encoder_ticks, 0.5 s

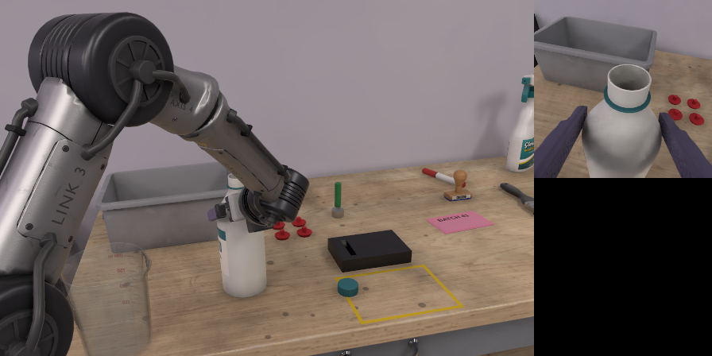R joints 45 6 25 103 92 46 54, 468 -222 150, 87 16 -47, 18 -98 0, 80. Camera -249 -156 487, 92 -15 -36, -18 -98 -5
2559,2122,2331,3225,3091,2576,2659,80

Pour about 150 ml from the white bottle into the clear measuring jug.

2559,2147,2391,3221,3168,2583,2548,80
